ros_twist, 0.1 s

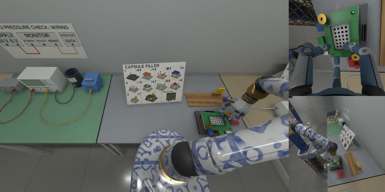R 285 -330 138, -20 21 -96, 68 -68 -29, 38, tips 0 -27 146, 24 14 147, -23 14 146. Base. Head 0 55. Camera 12 150 752, 57 0 -82, 0 -100 0

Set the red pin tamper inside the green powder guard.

twist: {linear: {x: 0.013, y: -0.050, z: -0.005}, angular: {x: 0.09, y: 0.18, z: 1.64}}
gripper: {position: 0.038}
thumb: {thumb_x: 0.000, thumb_y: 0.000, thumb_z: 0.000}
index: {index_x: 0.000, index_y: 0.000, index_z: 0.000}
middle: {middle_x: 0.000, middle_y: 0.000, middle_z: 0.000}
cmd_vel: {linear: {x: 0.000, y: 0.000}, angular: {z: 0.00}}
head: {pan: 0.00, tilt: 0.00}
